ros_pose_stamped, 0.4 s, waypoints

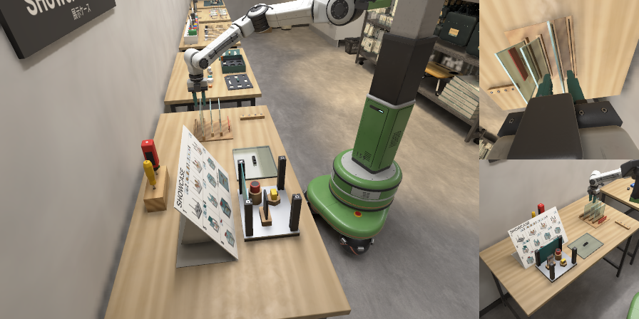R 824 -381 170, 0 0 -100, 94 -35 0, 31. Base. Camera 1187 867 768, -33 -73 -60, -90 44 -4
pose: {position: {x: 0.8238, y: -0.3809, z: 0.1703}, orientation: {x: -0.822, y: -0.569, z: 0.001, w: 0.001}}
gripper: {position: 0.0313}
base: {forward: 0.0000, left: 0.0000, turn_left: 0.000}

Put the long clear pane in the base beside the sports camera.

pose: {position: {x: 0.8254, y: -0.3805, z: 0.1506}, orientation: {x: -0.822, y: -0.569, z: 0.001, w: -0.001}}
base: {forward: 0.0000, left: -0.0002, turn_left: 0.000}
